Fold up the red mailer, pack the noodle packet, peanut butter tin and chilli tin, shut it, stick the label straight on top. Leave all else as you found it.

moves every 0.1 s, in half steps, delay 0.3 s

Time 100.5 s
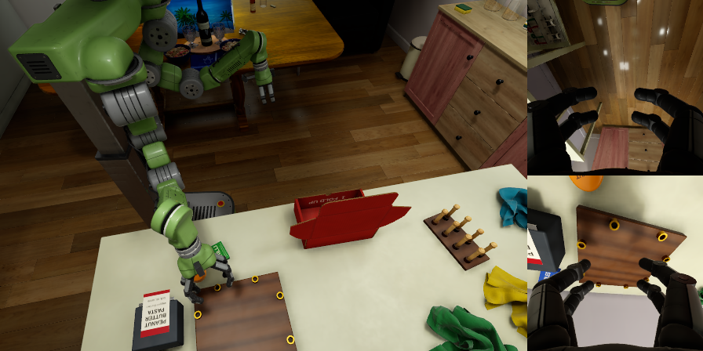C552 R459698304523592468589494545068t519458646i518542647m482542647r482458647e417681386 L502694506521597488496513599046t518531630i518469630m482469630r482531630e421668501

R438510378509542507500
R438508380509540507500
R438510382509540505500
R441514388507536505500
R447524399505528503500
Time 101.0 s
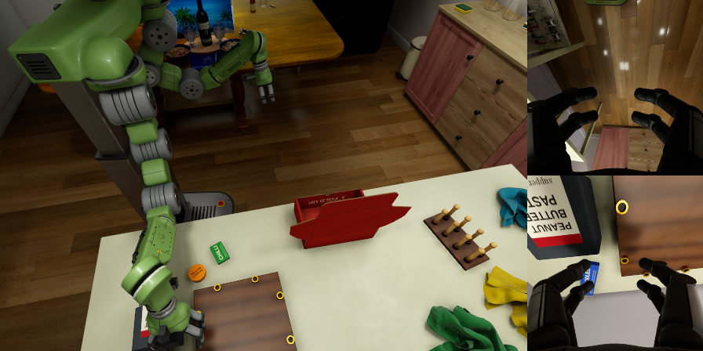C552 R443702273506596472599496509068t519458646i518542647m482542647r482458647e421674361 L502694506521597488496513599046t518531630i518469630m482469630r482531630e421668501

R456532418502520502500
R468540438500512502500
R476540455
R485532470
R491518483
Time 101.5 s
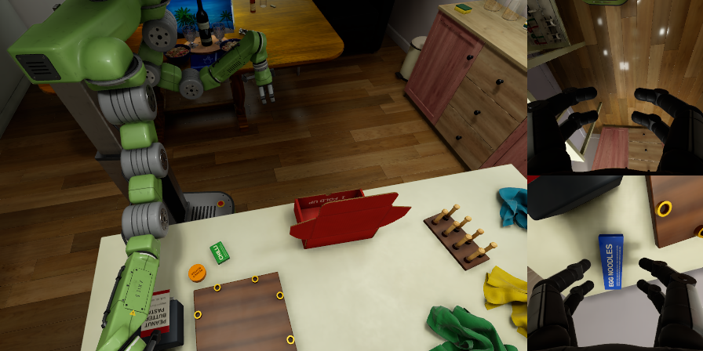C552 R429709247497598479599500484068t519458646i518542647m482542647r482458647e420661338 L502694506521597488496513599046t518531630i518469630m482469630r482531630e421668501

hold
R498500500
hold
hold
hold
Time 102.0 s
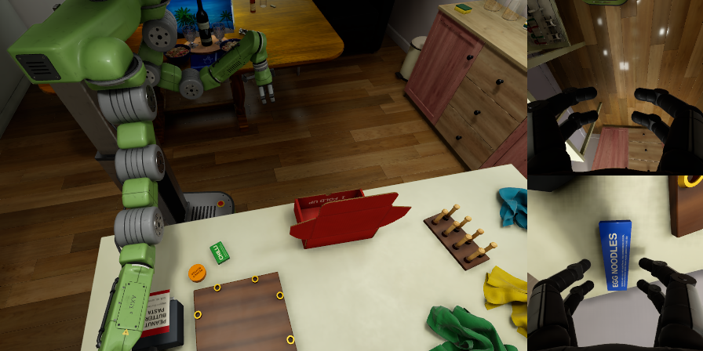C552 R427715242496598478599500483068t519458646i518542647m482542647r482458647e419657332 L502694506521597488496513599046t518531630i518469630m482469630r482531630e421668501

hold
R502498502
hold
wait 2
R501520504
R503542506
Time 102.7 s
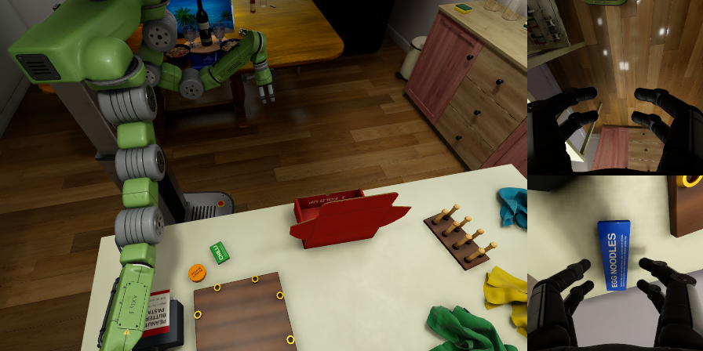C552 R427715242496597478599500483068t519458646i518542647m482542647r482458647e419657332 L502694506521597489496513599046t518531630i518469630m482469630r482531630e421668501

R501550506
R500540502
R498534502
R500530502
R498518502
